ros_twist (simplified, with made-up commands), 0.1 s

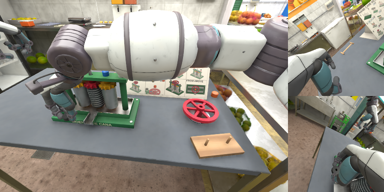R 555 312 92, 0 -1 -100, 34 94 -1, 23, tips 22 36 153, 34 80 155, 8 80 154. L 742 616 215, 0 0 -100, -97 26 0, 17, tips 25 -32 134, 25 -84 136, 9 -54 93. Base. Head 8 36. Camera 278 11 398, 80 11 -59, 13 -99 0

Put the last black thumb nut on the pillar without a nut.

right_twist: {linear: {x: 0.099, y: 0.064, z: 0.206}, angular: {x: 0.09, y: -0.01, z: 0.58}}
right_gripper: {position: 0.008}
right_thumb: {thumb_x: 0.000, thumb_y: 0.000, thumb_z: 0.000}
right_index: {index_x: 0.000, index_y: 0.000, index_z: 0.000}
right_middle: {middle_x: 0.000, middle_y: 0.000, middle_z: 0.000}
left_twist: {linear: {x: 0.000, y: 0.000, z: 0.000}, angular: {x: 0.00, y: 0.00, z: 0.00}}
left_gripper: {position: 0.017}
left_thumb: {thumb_x: 0.000, thumb_y: 0.000, thumb_z: 0.000}
left_index: {index_x: 0.000, index_y: 0.000, index_z: 0.000}
left_middle: {middle_x: 0.000, middle_y: 0.000, middle_z: 0.000}
cmd_vel: {linear: {x: 0.000, y: 0.000}, angular: {z: 0.00}}
head: {pan: 0.00, tilt: 0.00}
